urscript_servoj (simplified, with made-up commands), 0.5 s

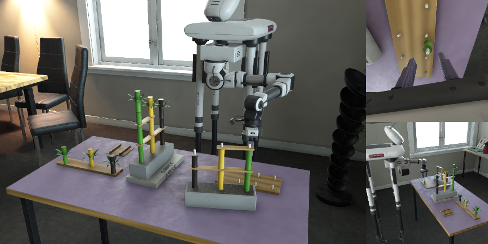R joints -101 92 93 118 90 86 54, 559 294 136, 0 0 -100, -94 -33 0, 46. Torso joints 682. Base. Camera 1856 613 761, -84 -42 -35, -45 89 -1
servoj([-1.7698, 1.6047, 1.6264, 2.0523, 1.5685, 1.5028, 0.9494])
rq_move(149)
set_torso([0.682])
set_base([0.000, 0.000, 0.0000])

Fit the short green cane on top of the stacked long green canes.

servoj([-1.7712, 1.5779, 1.6565, 2.0517, 1.6061, 1.4898, 0.9494])
set_torso([0.681])
